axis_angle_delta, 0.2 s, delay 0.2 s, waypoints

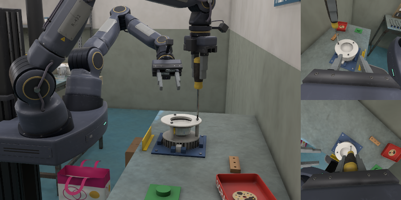R 512 21 246, 1 1 -100, 64 -77 0, 29. L 405 129 182, 22 -79 -57, -96 -27 0, 52. Base. Camera 543 -1013 415, -17 95 -24, 98 18 0

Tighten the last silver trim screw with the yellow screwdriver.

right position: 0.0 0.1 -0.2; rotation: 0.01 -0.01 -1.00 57.2; gripper: 0.0
left position: 0.0 0.0 0.0; rotation: 0.11 -0.91 -0.40 0.4
base: 0.0 0.0 0.0
